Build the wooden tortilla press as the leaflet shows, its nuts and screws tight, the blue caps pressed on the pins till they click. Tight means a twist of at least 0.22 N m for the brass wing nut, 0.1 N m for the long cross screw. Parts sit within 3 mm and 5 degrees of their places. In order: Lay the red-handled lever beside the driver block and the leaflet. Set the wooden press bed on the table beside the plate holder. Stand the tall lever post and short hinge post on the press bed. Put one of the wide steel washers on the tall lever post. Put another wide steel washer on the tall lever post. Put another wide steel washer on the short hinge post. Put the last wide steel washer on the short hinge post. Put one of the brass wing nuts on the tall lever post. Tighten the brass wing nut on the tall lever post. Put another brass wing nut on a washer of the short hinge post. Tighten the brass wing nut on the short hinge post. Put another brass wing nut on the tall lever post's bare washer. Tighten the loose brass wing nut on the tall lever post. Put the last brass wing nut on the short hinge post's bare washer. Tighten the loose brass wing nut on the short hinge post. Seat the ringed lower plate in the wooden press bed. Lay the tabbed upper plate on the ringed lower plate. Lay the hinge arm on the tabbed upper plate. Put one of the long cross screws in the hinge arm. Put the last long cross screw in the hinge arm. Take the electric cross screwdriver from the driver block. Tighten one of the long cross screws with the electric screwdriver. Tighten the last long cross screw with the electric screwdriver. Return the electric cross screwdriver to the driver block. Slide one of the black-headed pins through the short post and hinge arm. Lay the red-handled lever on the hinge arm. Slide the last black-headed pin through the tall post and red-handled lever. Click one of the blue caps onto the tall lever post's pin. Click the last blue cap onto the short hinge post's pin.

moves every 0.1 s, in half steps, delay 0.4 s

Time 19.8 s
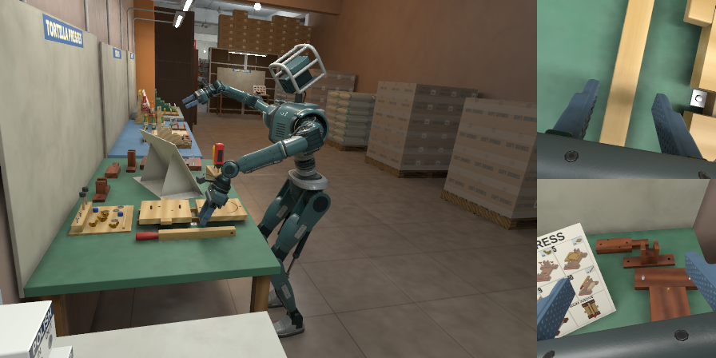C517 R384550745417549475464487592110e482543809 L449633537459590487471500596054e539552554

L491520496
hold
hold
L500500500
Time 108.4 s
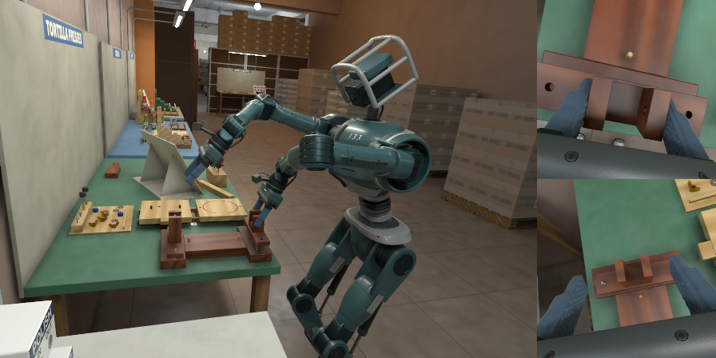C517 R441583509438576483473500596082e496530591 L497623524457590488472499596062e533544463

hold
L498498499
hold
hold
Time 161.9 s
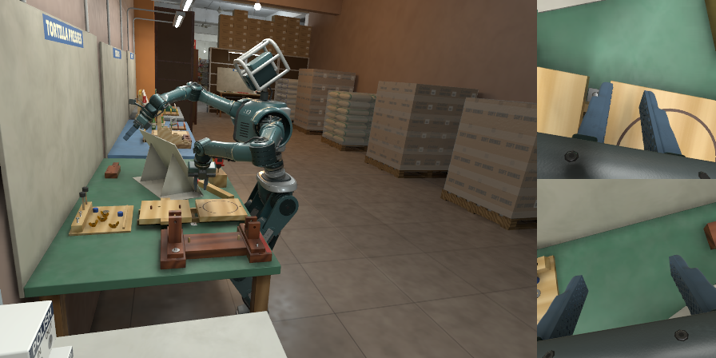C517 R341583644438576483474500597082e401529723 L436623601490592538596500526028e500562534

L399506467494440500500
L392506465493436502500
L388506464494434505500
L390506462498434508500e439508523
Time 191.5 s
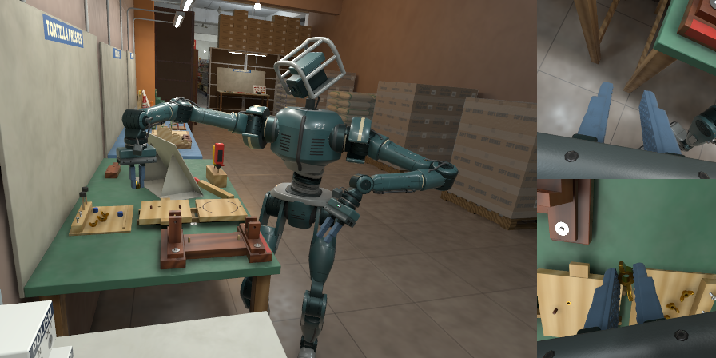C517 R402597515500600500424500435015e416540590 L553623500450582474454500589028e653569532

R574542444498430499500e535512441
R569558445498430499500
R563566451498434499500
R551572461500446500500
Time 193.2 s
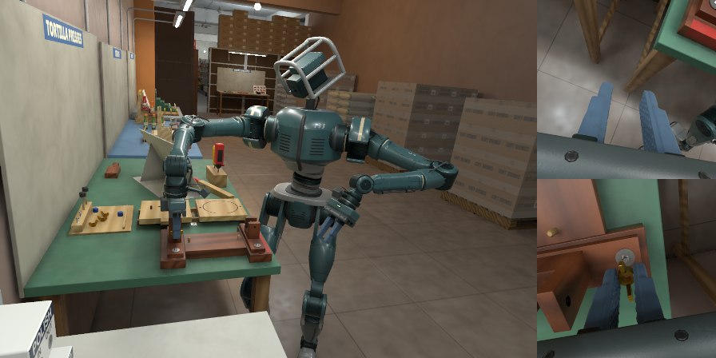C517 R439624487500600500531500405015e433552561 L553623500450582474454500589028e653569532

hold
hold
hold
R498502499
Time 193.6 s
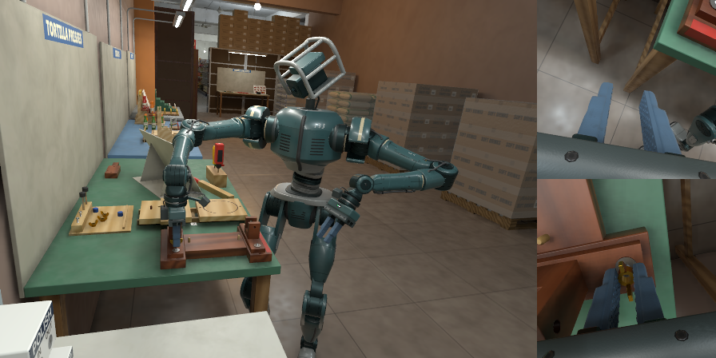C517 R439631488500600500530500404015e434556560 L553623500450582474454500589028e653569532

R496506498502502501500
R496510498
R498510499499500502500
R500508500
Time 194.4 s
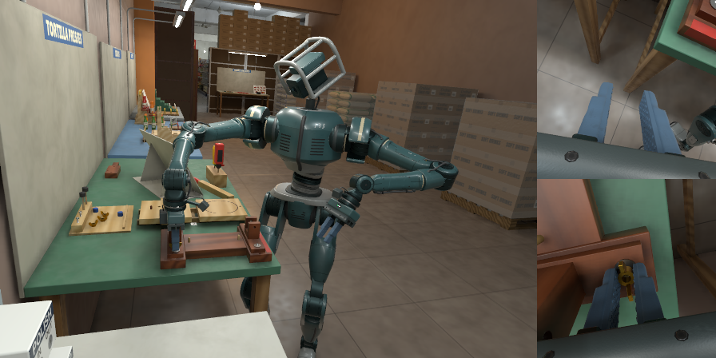C517 R438633488500600500529500404015e435557560 L553623500450582474454500589028e653569532

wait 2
R497500501500544500500
R497500501500588500500
R497500501500608500500
R498500499500608500500
R498500499500608500500
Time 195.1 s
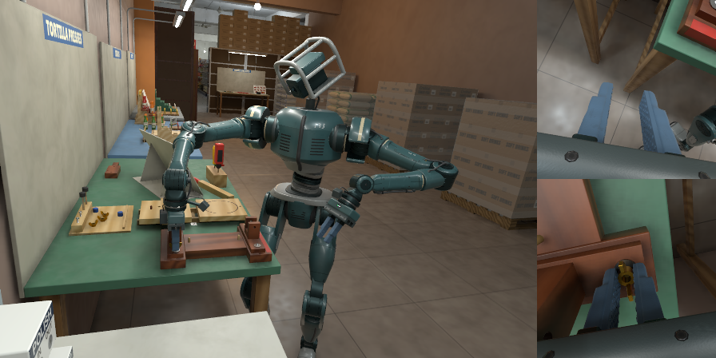C517 R438633488500600500529500404015e435557560 L553623500450582474454500589028e653569532

R498500499500608500500
R498500499502606501500
R498502499502600501510
R498502499500564500506
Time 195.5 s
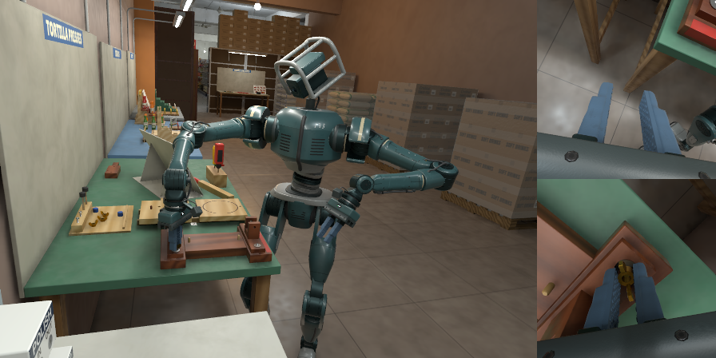C517 R438634488500600500459500409015e435557560 L553623500450582474454500589028e653569532

R498500499500524500500
hold
R502498501500500500523
R504492502e498486504
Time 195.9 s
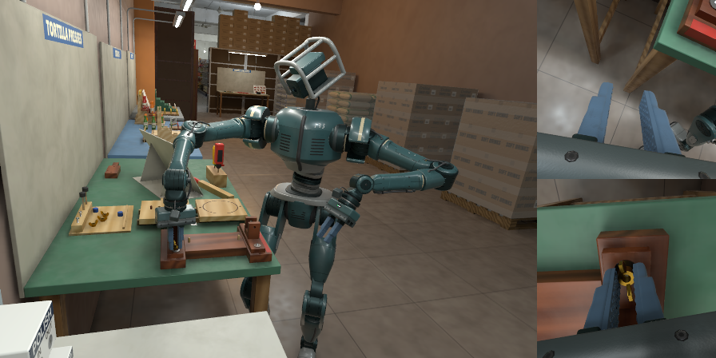C517 R438634488500600500407500464017e435557560 L553623500450582474454500589028e653569532

R506484505
R515486523
R519496541
R513500531
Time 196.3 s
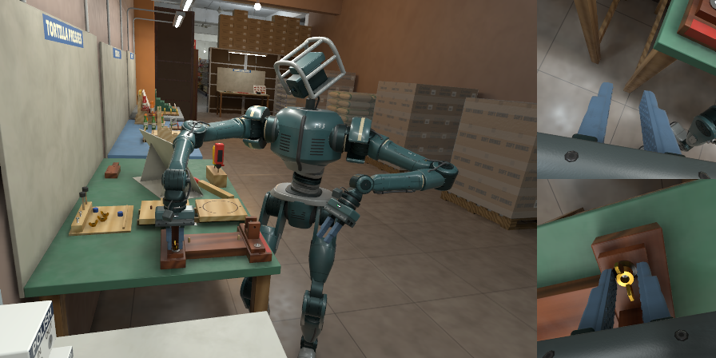C517 R438634488500600500403500474026e435557560 L553623500450582474454500589028e653569532

R505500512
hold
R502500501
R502500501500498500500
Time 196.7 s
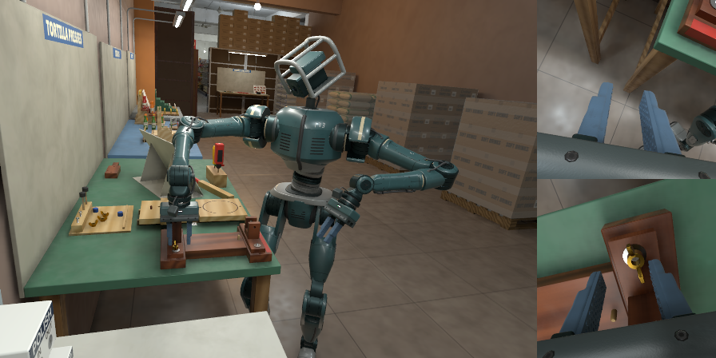C517 R441631492500600500403500474044e431553563 L553623500450582474454500589028e653569532

hold
R504500502
R518500509
R532500512
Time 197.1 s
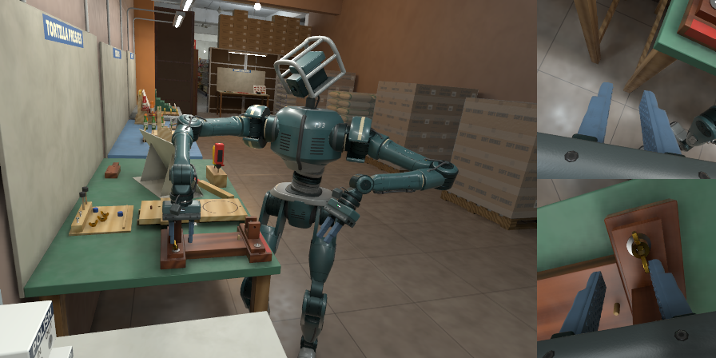C517 R442631494500600500403500474044e430552565 L553623500450582474454500589028e653569532

R539500493
R536500465
R521500446
R503500441
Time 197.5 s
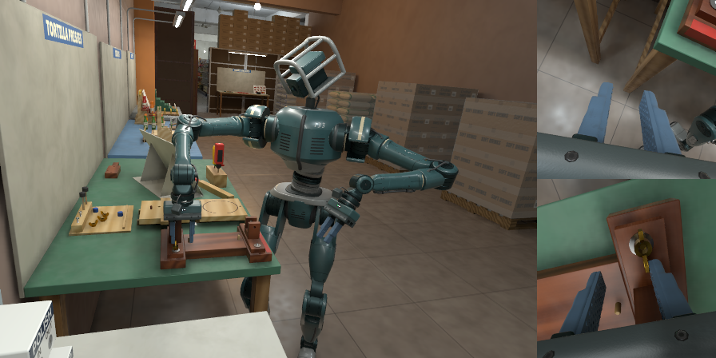C517 R443631494500600500404500474044e430552565 L553623500450583474454500589028e653569532

R480500456
R463502481
R458502512
R461500536
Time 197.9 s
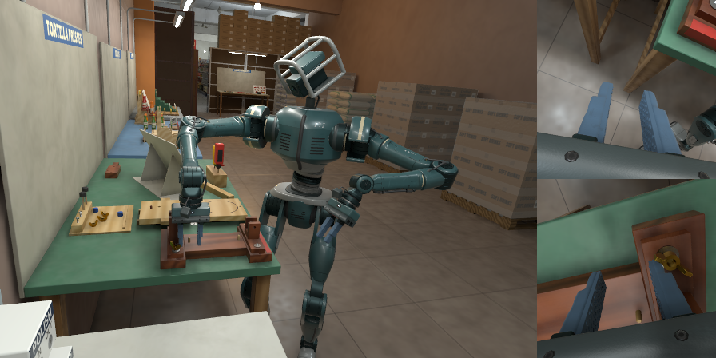C517 R449632489500600501403500474044e435553560 L553623500450582474454500589028e653569532

R475500553
R493502562
R518502548
R535500520
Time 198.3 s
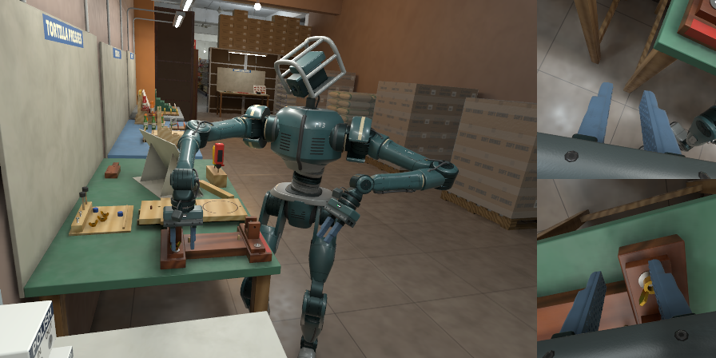C517 R444632485500600500404500473044e438555557 L553623500450582474454500589028e653569532

R541500490
R539500464
R523500447
R505500442
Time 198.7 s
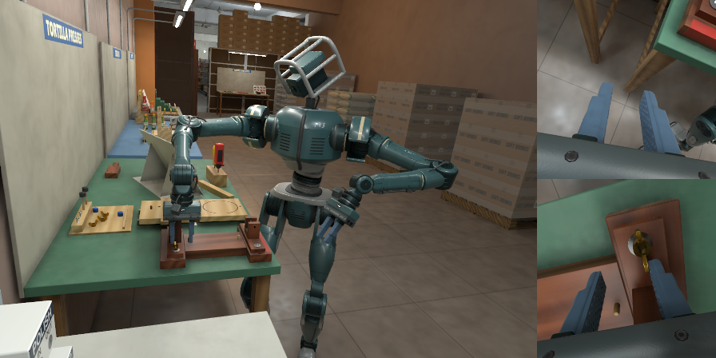C517 R442632495500600499404499474044e429553566 L553623500450582474454500589028e653569532

R483500455
R464502482
R458500512
R461500536
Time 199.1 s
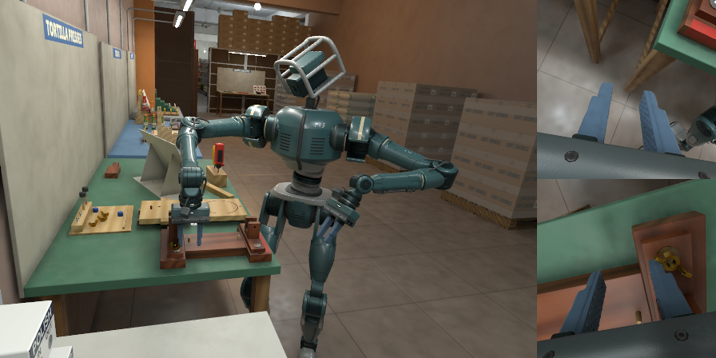C517 R449632489500600501403500474044e435554560 L553623500450582474454500589028e653569532

R477500553e450478544
R494500560
R519502546
R535500520
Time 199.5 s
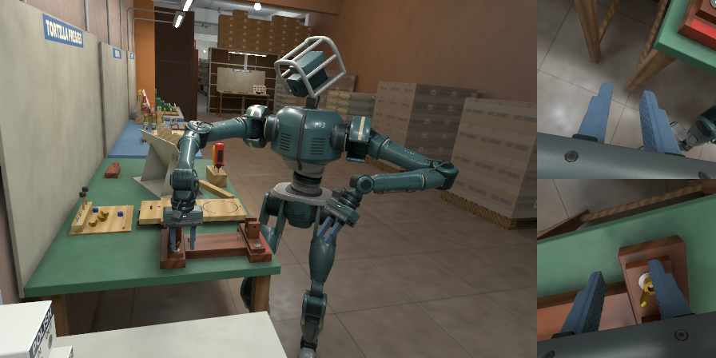C517 R444632485500600500404500473044e438556557 L553623500450582474454500589028e653569532

R541502490
R539500464
R525500447
R506500440
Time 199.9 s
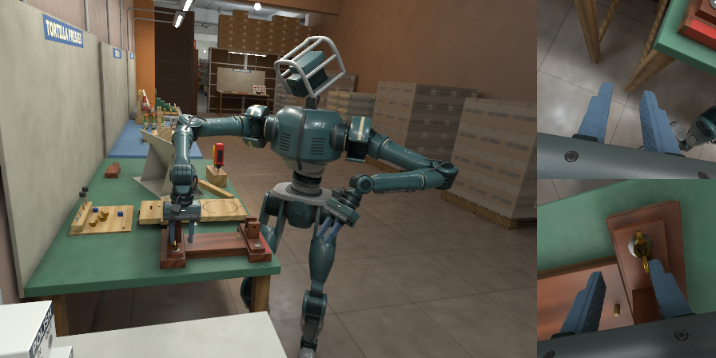C517 R442632495500600500404499474044e429552565 L553623500450582474454500589028e653569532

R482500457
R464502482
R458500512
R461500536
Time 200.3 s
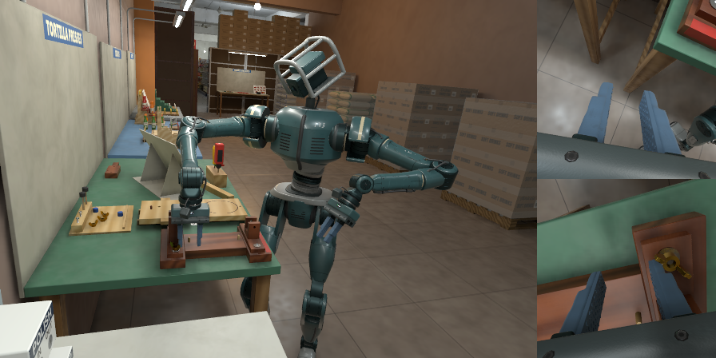C517 R449632489500600501403500474044e435554559 L553623500450582474454500589028e653569532

R477500553
R494502560
R519502546
R536500521
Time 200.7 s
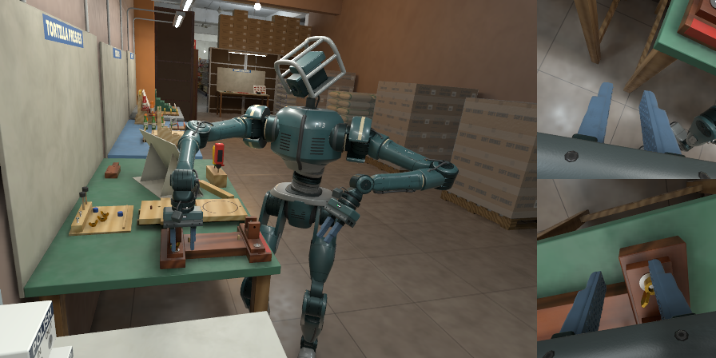C517 R444632485500600500404500473044e438556557 L553623500450582474454500589028e653569532

R544500489
R539500464
R520500447
R504500444
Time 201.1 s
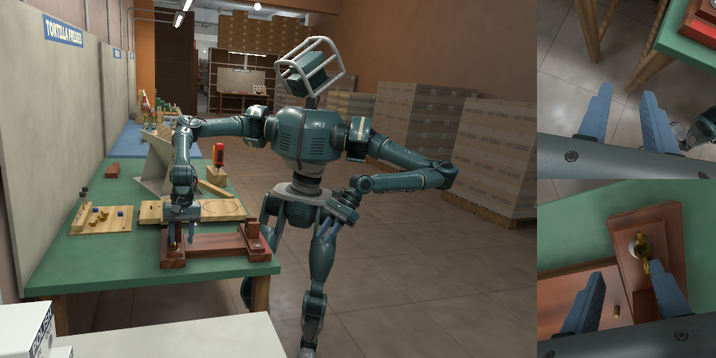C517 R442632495500600500404499474044e429553565 L553623500450582474454500589028e653569532

R493500452
R490502463
R470500480
R452500498
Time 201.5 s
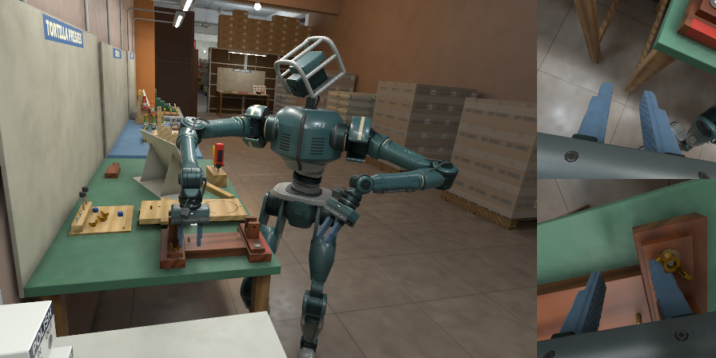C517 R449632490500600501403500474044e435554560 L553623500450582474454500589028e653569532

R454500524
R469500543
R485500533
R495500513
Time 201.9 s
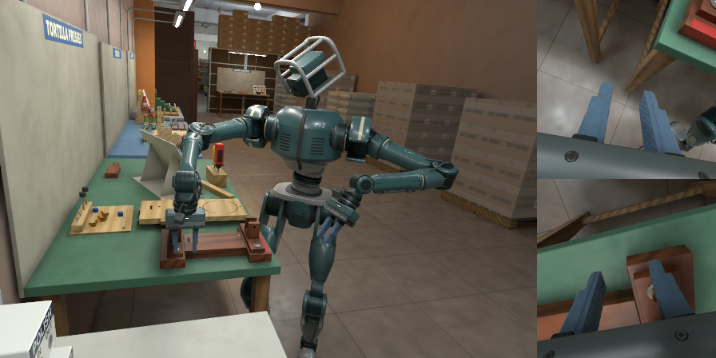C517 R446633482500600501404500473044e442557554 L553623500450582474454500589028e653569532

hold
hold
R497506501500500500497
R495510502
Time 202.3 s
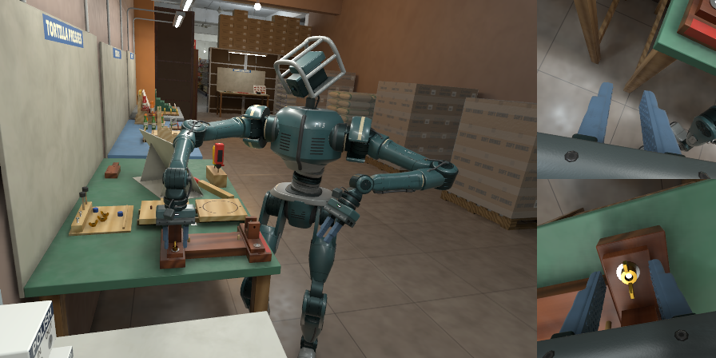C517 R438633488500600500404500474044e434556560 L553623500450582474454500589028e653569532

R496508503500500500460
R499504502
hold
hold
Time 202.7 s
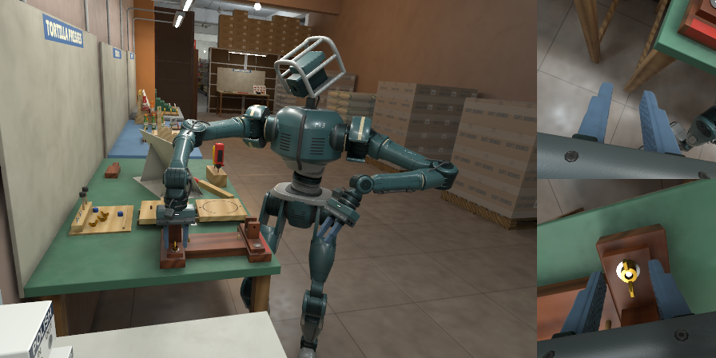C517 R439633488500600500404500473041e434556560 L553623500450582474454500589028e653569532

hold
hold
hold
R500500500500546500500
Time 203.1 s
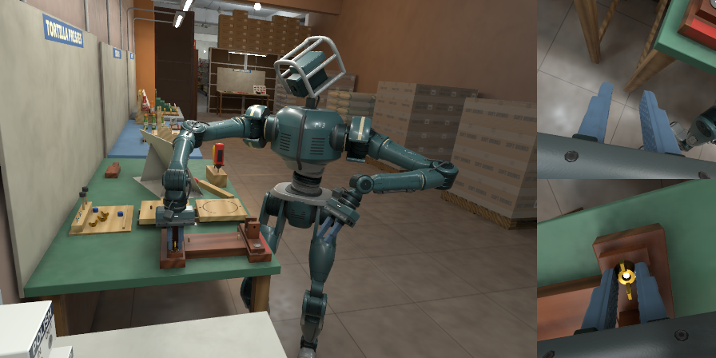C517 R438634488500600500404500473016e434557560 L553623500450582474454500589028e653569532

R500500500500592500500e502490496
R500500500501610498500
R500500500501612498500
R500500500500612500500
R500500500500614500500
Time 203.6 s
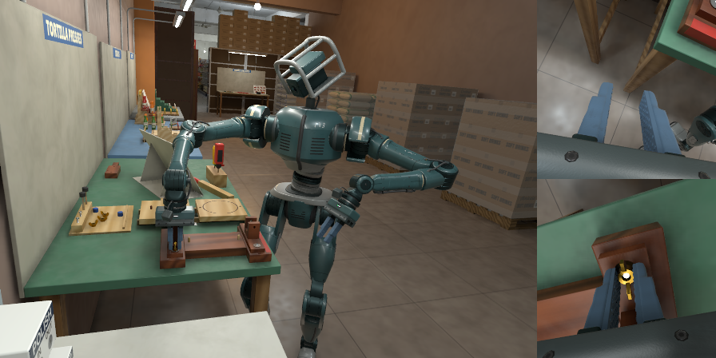C517 R438634488500600500401500486015e434557560 L553623500450582474454500589028e653569532

R500500500502614501500
R500500500502610501500
R500500500500612500500
R500500500500612500500e505490496 Le500500500
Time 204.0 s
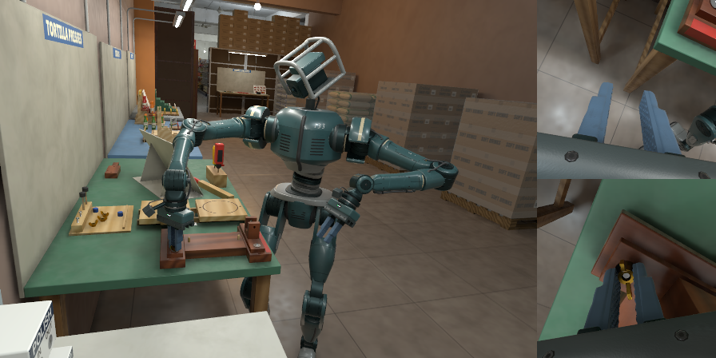C517 R438634488500600500422500562015e435555560 L553623500450582474454500589028e653569532

R500500500503614499500
R500500500503604499500
R500500500500566500500
R499500502500526500500
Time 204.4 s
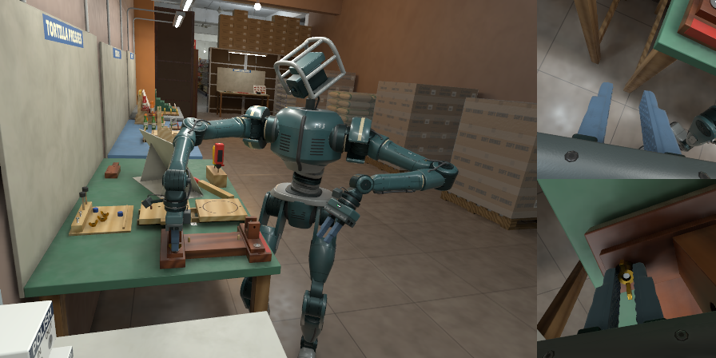C517 R438634488500600500493500600015e435554560 L553623500450582474454500589028e653569532

hold
hold
R500500500500504500510
R500500500500504500509
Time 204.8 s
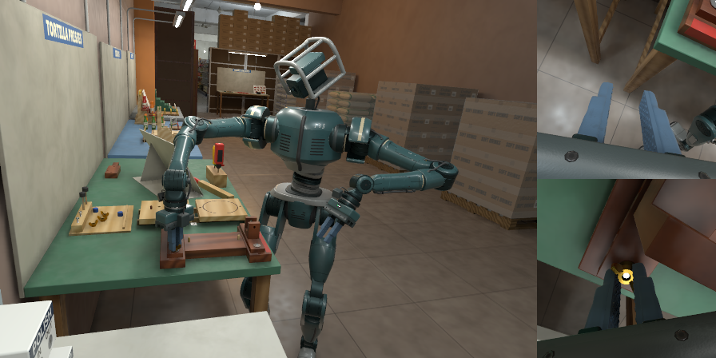C517 R438634488500600500557500582014e436553559 L553623500450582474454500589028e653569532

hold
hold
R500494500
R500484500
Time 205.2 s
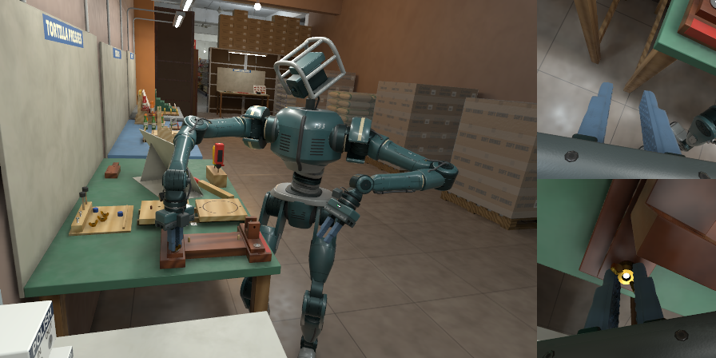C517 R438634488500600500559500580019e436553559 L553623500450582474454500589028e653569532

R500470500
R500456500
R500454500
R500462500
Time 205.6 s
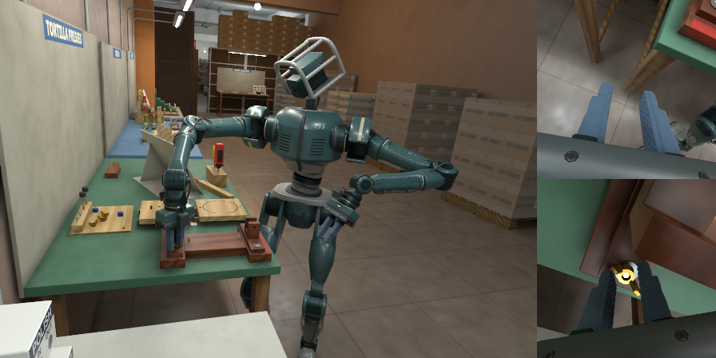C517 R438633488500600500560500580023e436552559 L553623500450582474454500589028e653569532

R502470501501500498503
R500468500
R500452500
R500428500
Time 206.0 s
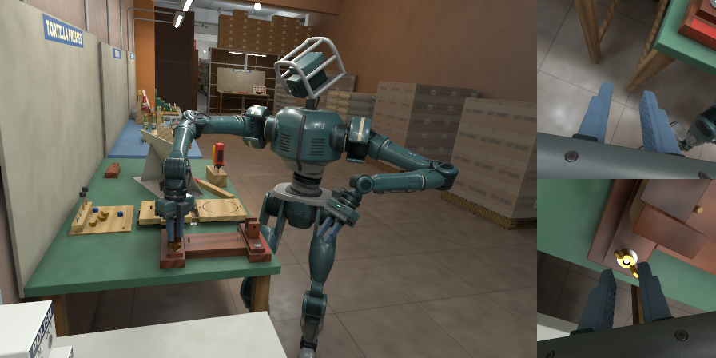C517 R438625488500600500560500580023e434548560 L553623500450582474454500589028e653569532

R495414506
R484418514
R465438529
R443462545
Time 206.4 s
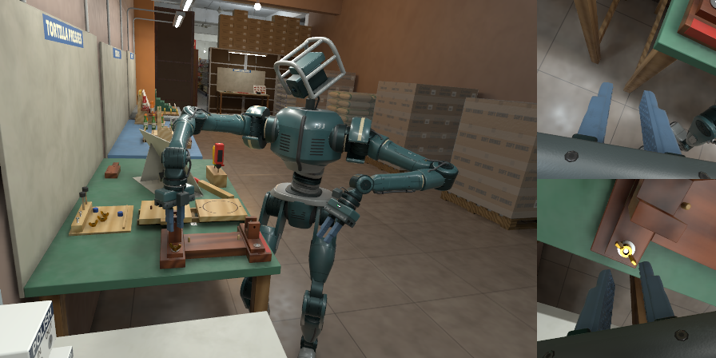C517 R438616488500600500560500580026e434544561 L553623500450582474454500589028e653569532

R428482557e460484556
R420494564
R416500567
R415502569
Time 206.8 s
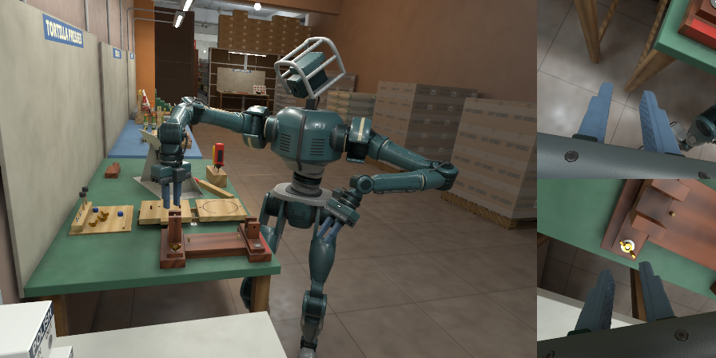C517 R433600492500600500561500580026e431537566 L553623500450582474454500589028e653569532

R415502569
R415502569
R414500566
R417500565
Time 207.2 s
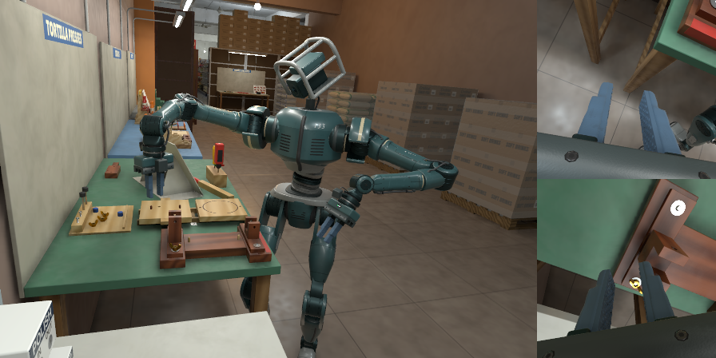C517 R415599506500600500561500580026e422535579 L553623500450582474454500589028e653569532

R416500567
R416502567499498502500
R413502568e489508539
R414500566e493504530
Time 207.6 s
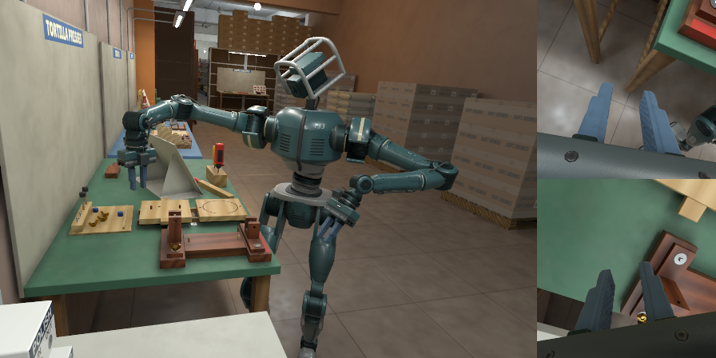C517 R397599521501600500561500580026e415537593 L553623500450582474454500589028e653569532

R417500565
R415502569
R417502565
R422500561
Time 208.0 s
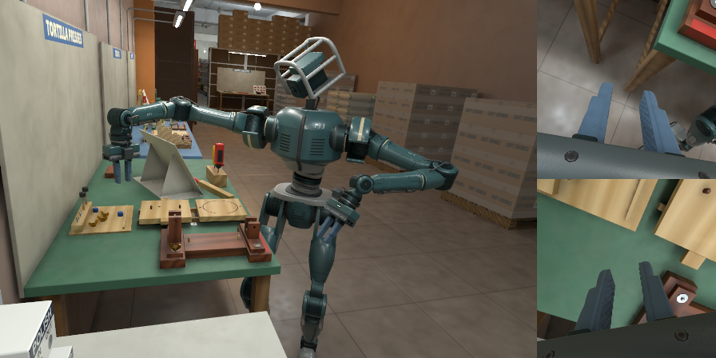C517 R379599535500600500560500580026e412540603 L553623500450582474454500589028e653569532

R436500550
R455500535
R474500520
hold
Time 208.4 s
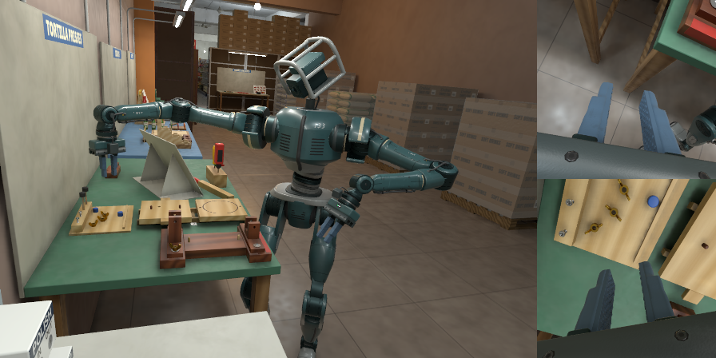C517 R361599550500600500560500580026e411542606 L553623500450582474454500589028e653569532

hold
hold
hold
hold
